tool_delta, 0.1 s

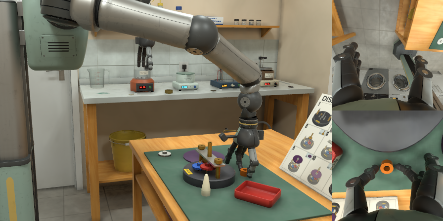R 265 444 1093, -1 100 -1, -28 1 96, 39, tips 0 -30 145, 23 85 141, 0 27 147, -23 85 141. L -91 154 1671, 0 100 0, 28 0 -96, 126, tips 0 76 145, 23 -74 147, 0 -74 147, -23 -74 147. Base. Camera 1320, 0 22 98, 100 -1 0

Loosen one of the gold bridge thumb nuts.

R499499499500500500501t500501500i500515490m500501500r500515490 L500500500500500500500
